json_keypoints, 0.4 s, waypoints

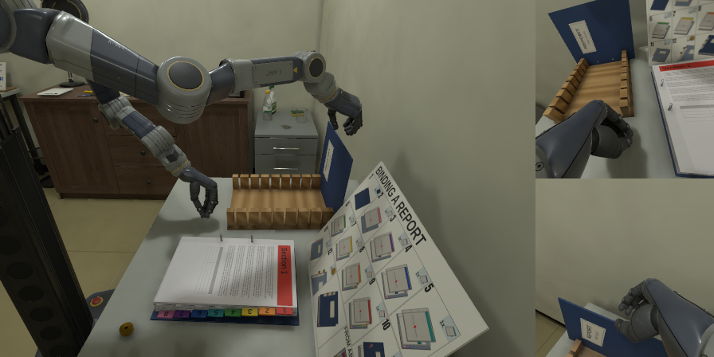R 785 -104 276, 17 39 -90, 96 -26 7, 14, tips 15 33 125, 21 61 125, 4 62 125, -13 62 122, -27 64 109. L 381 -105 50, -7 -39 -92, -99 -6 10, 0, tips 15 -42 124, 22 -51 126, 4 -49 125, -12 -51 122, -28 -53 109. Base. Camera 339 -854 561, 26 84 -48, 96 -29 1
{"right": {"points": [765.0, -151.1, 384.7, 769.1, -99.6, 275.1, 801.6, -108.6, 277.3], "thumb": [15.2, 32.6, 124.6], "index": [20.7, 61.0, 125.1], "middle": [4.0, 61.8, 125.3], "ring": [-12.8, 62.2, 121.8], "little": [-27.5, 63.7, 109.3]}, "left": {"points": [389.5, -57.7, 159.8, 371.2, -105.2, 50.6, 391.1, -104.0, 48.6], "thumb": [14.7, -41.6, 123.6], "index": [21.5, -51.3, 125.5], "middle": [3.8, -49.3, 125.0], "ring": [-12.3, -50.9, 121.8], "little": [-27.8, -52.7, 109.3]}, "base": [0.0, 0.0, 0.000]}

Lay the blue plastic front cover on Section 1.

{"right": {"points": [763.2, -150.5, 352.8, 770.3, -99.9, 243.3, 796.5, -107.1, 245.1], "thumb": [15.3, 37.1, 124.1], "index": [20.7, 59.5, 125.1], "middle": [4.0, 59.8, 125.3], "ring": [-12.8, 58.2, 121.8], "little": [-27.5, 59.7, 109.3]}, "left": {"points": [389.1, -59.4, 160.0, 371.1, -105.3, 50.2, 391.2, -104.2, 48.3], "thumb": [14.5, -44.1, 122.2], "index": [21.5, -49.2, 124.5], "middle": [3.8, -49.8, 124.7], "ring": [-12.3, -50.8, 121.8], "little": [-27.7, -52.7, 109.3]}, "base": [0.1, 0.1, 0.000]}
